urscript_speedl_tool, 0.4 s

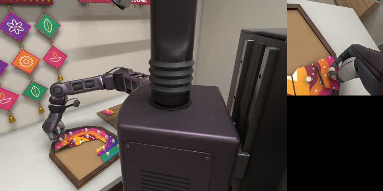R -361 442 579, 8 98 16, -42 18 -89, 3, tips 13 28 104, 13 51 105, 5 37 61, -8 34 54, -18 33 49. Base. Camera 1255, -1 40 91, 100 3 0

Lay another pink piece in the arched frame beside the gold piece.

speedl(in_tool([-0.001, 0.003, 0.014, 0.02, 0.01, -0.02]), a=5)
rq_move(254)
set_thumb([0.000, 0.000, 0.000])
set_index([0.000, 0.000, 0.000])
set_middle([0.000, 0.000, 0.000])
set_ring([0.000, 0.000, 0.000])
set_little([0.000, 0.000, 0.000])
set_base([0.000, 0.000, 0.000])
